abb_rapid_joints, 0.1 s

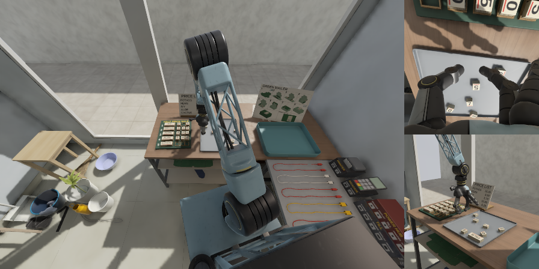R joints -8 44 -14 109 20 27 -7, 694 -28 76, 4 -1 -100, 98 -21 4, 33, tips 0 -29 176, 30 125 157, 0 28 178, -30 124 158. Torso joints 563. Camera 13 181 908, 60 -18 -78, -29 -96 0
MoveAbsJ [-8.2,43.7,-13.6,109.4,20.3,27.1,-7.2], vmax, fine, tool0;
g_MoveTo 33.4;
Set_thumb [0.0,-29.2,175.9];
Set_index [30.3,124.6,157.0];
Set_middle [0.0,27.5,178.2];
Set_ring [-30.3,123.8,157.8];
Set_torso [563.0];

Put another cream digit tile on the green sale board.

MoveAbsJ [-2.0,43.9,-12.5,108.4,19.0,27.5,-12.4], vmax, fine, tool0;
Set_thumb [0.0,-29.4,175.8];
Set_index [30.3,124.9,156.7];
Set_middle [0.0,27.3,178.2];
Set_ring [-30.3,124.8,156.8];
